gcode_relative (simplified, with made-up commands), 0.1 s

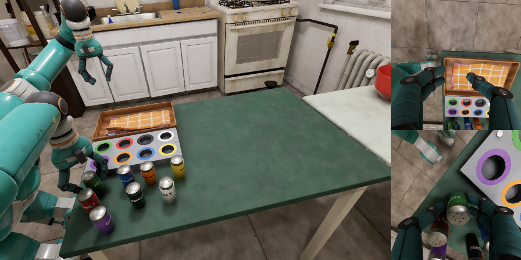R 379 -121 48, 0 -1 -100, 71 71 -1, 43, tips 0 -31 146, 12 30 146, -12 30 147. L 382 282 179, 0 0 -100, 100 1 0, 40, tips 0 29 145, 12 -28 147, -12 -28 146. Base. Camera 621 -524 480, 12 78 -61, 98 -20 -6

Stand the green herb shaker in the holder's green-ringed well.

T1 G91 G1 X0.0 Y0.0 Z0.0 A0.0 B0.0 C0.0 S34.3
T1 M100 (thumb) 0.0 1.2 0.0
T1 M100 (index) 0.0 -1.6 0.0
T1 M100 (middle) 0.0 -1.2 0.0
T2 G91 G1 X0.0 Y0.0 Z0.0 A0.0 B0.0 C0.0 S40.1
